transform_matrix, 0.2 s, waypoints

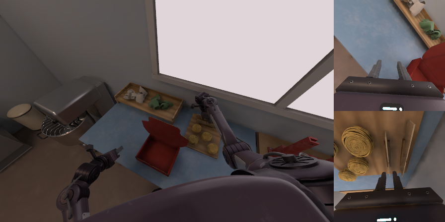R 483 -449 84, -32 -39 -87, 77 -63 0, 18. L 435 189 103, 64 -30 -71, 0 -92 39, 44. Base. Head -16 50. Camera 128 -22 743, 62 -18 -77, -27 -96 0
right matrix: 0.547 0.775 -0.316 0.483 0.671 -0.632 -0.388 -0.449 -0.501 0.000 -0.866 0.084; gripper: 0.018
left matrix: 0.766 0.001 0.643 0.435 0.252 -0.920 -0.299 0.189 0.591 0.391 -0.705 0.103; gripper: 0.044
base: 0.000 0.000 0.000
head: -0.278 0.874

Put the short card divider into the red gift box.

right matrix: 0.548 0.775 -0.315 0.484 0.670 -0.632 -0.389 -0.448 -0.501 0.002 -0.866 0.076
left matrix: 0.766 0.001 0.642 0.436 0.252 -0.920 -0.299 0.189 0.591 0.391 -0.706 0.103
